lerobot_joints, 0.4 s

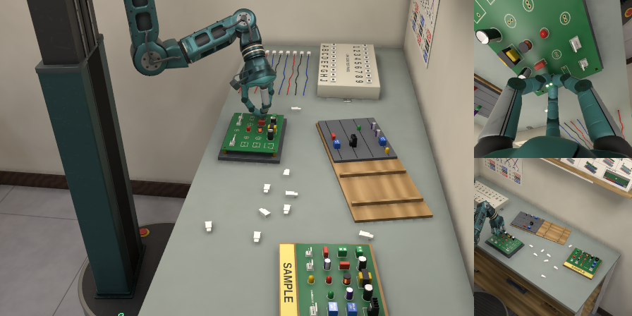R joints -18 -6 114 -42 -99 -102, 370 10 54, 7 -1 -100, -36 93 -4, 5, tips 0 -12 152, 6 4 152, -12 7 152. Torso joints 742. Base. Camera 357 -1232 715, -4 84 -55, 100 2 -4
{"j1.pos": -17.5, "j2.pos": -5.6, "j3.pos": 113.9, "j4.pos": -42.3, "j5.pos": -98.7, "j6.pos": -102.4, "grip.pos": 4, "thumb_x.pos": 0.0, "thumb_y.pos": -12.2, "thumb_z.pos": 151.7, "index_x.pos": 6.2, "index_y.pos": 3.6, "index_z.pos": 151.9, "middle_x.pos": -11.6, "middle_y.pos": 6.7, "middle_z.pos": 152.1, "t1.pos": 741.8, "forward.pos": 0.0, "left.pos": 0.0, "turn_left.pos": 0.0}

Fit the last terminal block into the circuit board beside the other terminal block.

{"j1.pos": -17.7, "j2.pos": -5.8, "j3.pos": 112.9, "j4.pos": -42.3, "j5.pos": -97.9, "j6.pos": -101.6, "grip.pos": 0, "thumb_x.pos": -1.0, "thumb_y.pos": -1.7, "thumb_z.pos": 146.5, "index_x.pos": 0.6, "index_y.pos": -2.0, "index_z.pos": 148.1, "middle_x.pos": -0.1, "middle_y.pos": -5.8, "middle_z.pos": 143.8, "t1.pos": 741.7, "forward.pos": 0.0, "left.pos": 0.0, "turn_left.pos": 0.0}
